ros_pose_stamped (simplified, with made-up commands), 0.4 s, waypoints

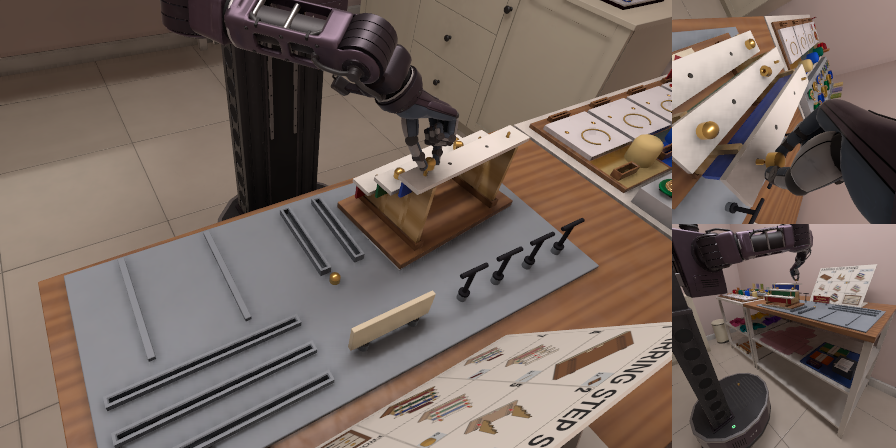R 612 -82 995, 42 4 -91, -10 100 0, 5, tips 13 27 104, 13 53 106, 5 37 54, -8 35 48, -18 35 44. Base. Camera 985 -501 1399, -57 40 -72, 51 86 8
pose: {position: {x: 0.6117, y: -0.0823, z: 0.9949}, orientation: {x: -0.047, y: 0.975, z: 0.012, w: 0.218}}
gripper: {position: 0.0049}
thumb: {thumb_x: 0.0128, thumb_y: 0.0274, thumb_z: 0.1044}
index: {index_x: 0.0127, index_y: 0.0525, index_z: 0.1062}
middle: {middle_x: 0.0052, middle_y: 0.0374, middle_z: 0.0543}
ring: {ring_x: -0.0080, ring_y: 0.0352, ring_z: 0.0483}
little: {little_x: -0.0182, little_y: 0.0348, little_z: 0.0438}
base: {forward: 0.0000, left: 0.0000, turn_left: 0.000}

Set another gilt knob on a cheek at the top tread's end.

pose: {position: {x: 0.6117, y: -0.0831, z: 0.9813}, orientation: {x: -0.045, y: 0.974, z: 0.020, w: 0.219}}
gripper: {position: 0.0000}
thumb: {thumb_x: 0.0139, thumb_y: 0.0349, thumb_z: 0.1024}
index: {index_x: 0.0137, index_y: 0.0433, index_z: 0.1031}
middle: {middle_x: 0.0051, middle_y: 0.0379, middle_z: 0.0541}
ring: {ring_x: -0.0081, ring_y: 0.0346, ring_z: 0.0479}
little: {little_x: -0.0180, little_y: 0.0348, little_z: 0.0439}
